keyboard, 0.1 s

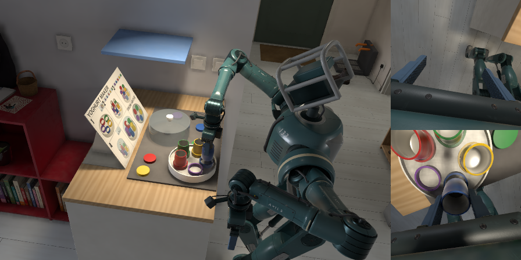R 125 938 1111, 0 100 0, 30 0 95, 48. L 181 888 669, 0 100 0, 13 0 99, 110. Base. Camera 1065, 4 60 80, 100 -7 0

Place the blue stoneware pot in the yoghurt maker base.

R> a1 f4 x11
